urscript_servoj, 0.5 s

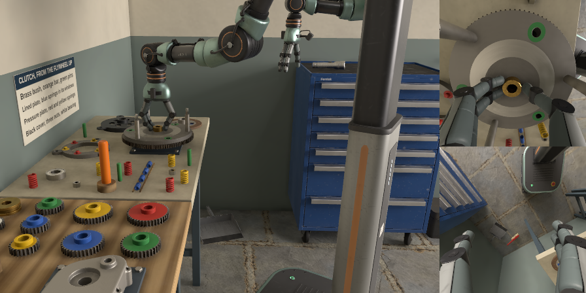R joints -23 51 133 46 -96 -58, 301 -339 227, 0 0 -100, 0 100 0, 126, tips 0 -75 146, 12 74 147, -12 74 147. L joints 22 -4 64 -4 -85 22, 532 200 73, 1 0 -100, -94 -35 -1, 29, tips 0 24 145, 12 -22 146, -12 -23 147. Torso joints 917. Base. Camera -346 1207 455, 51 -80 -32, -84 -54 1
servoj([-0.3994, 0.8891, 2.3156, 0.7997, -1.6766, -1.0130]) # right
rq_move(0) # right
set_thumb([0.000, -0.075, 0.146]) # right
set_index([0.012, 0.074, 0.147]) # right
set_middle([-0.012, 0.074, 0.147]) # right
servoj([0.3756, -0.0729, 1.1230, -0.0627, -1.4889, 0.3883]) # left
rq_move(196) # left
set_thumb([0.000, 0.024, 0.145]) # left
set_index([0.012, -0.022, 0.146]) # left
set_middle([-0.012, -0.023, 0.147]) # left
set_torso([0.917])
set_base([0.000, 0.000, 0.0000])

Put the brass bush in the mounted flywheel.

servoj([0.3788, -0.0770, 1.1653, -0.0698, -1.5475, 0.3875]) # left
rq_move(224) # left
set_thumb([0.000, 0.013, 0.141]) # left
set_index([0.012, -0.014, 0.144]) # left
set_middle([-0.012, -0.014, 0.144]) # left
set_base([0.000, 0.000, -0.0001])
